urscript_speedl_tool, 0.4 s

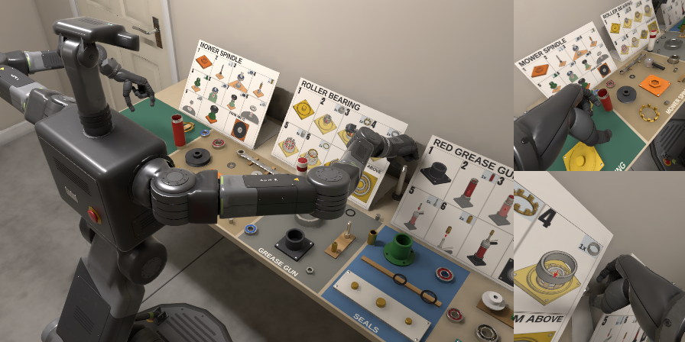R 448 885 1075, 42 90 13, 80 -44 40, 16, tips 15 24 124, 15 68 125, 6 43 75, -10 40 66, -22 39 60. L -401 849 1339, 16 94 -30, -88 0 -47, 35, tips 15 -12 124, 15 -81 126, 6 -44 75, -10 -40 67, -22 -39 60. Base. Camera 1054, 0 65 76, 100 0 0

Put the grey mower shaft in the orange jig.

speedl(in_tool([0.004, 0.002, 0.013, -0.04, 0.00, 0.00]), a=5) # right
rq_move(211) # right
set_thumb([0.000, 0.000, 0.000]) # right
set_index([0.000, 0.000, 0.000]) # right
set_middle([0.000, 0.000, 0.000]) # right
set_ring([0.000, 0.000, 0.000]) # right
set_little([0.000, 0.000, 0.000]) # right
speedl(in_tool([0.000, 0.000, 0.000, 0.00, 0.00, 0.00]), a=5) # left
rq_move(163) # left
set_thumb([0.000, 0.000, 0.000]) # left
set_index([0.000, 0.000, 0.000]) # left
set_middle([0.000, 0.000, 0.000]) # left
set_ring([0.000, 0.000, 0.000]) # left
set_little([0.000, 0.000, 0.000]) # left
set_base([0.000, 0.000, 0.000])
